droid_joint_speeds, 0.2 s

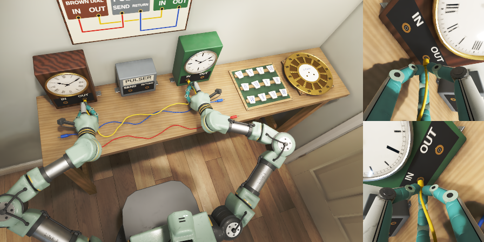R joints 124 54 -111 119 -159 72 62, 630 -267 55, 94 0 -35, -35 0 -94, 2, tips 0 -15 145, 5 3 145, -5 2 145. L joints 118 46 -101 118 -159 81 59, 630 199 56, 92 -4 -38, 38 -1 92, 1, tips 0 15 146, 5 -4 146, -5 -2 145. Torso joints 57. Base. Camera 87 99 995, 37 -26 -89, -30 -94 14

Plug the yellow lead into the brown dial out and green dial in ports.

[-0.04, 0.00, 0.00, -0.01, -0.03, -0.01, 0.02, 1.00, 0.000, 0.000, 0.000, 0.000, 0.000, 0.000, 0.000, 0.000, 0.000, -0.03, 0.00, -0.01, 0.00, -0.03, -0.01, 0.02, 1.00, 0.000, 0.000, 0.000, 0.000, 0.000, 0.000, 0.000, 0.000, 0.000, 0.000, 0.000, 0.000, 0.00]
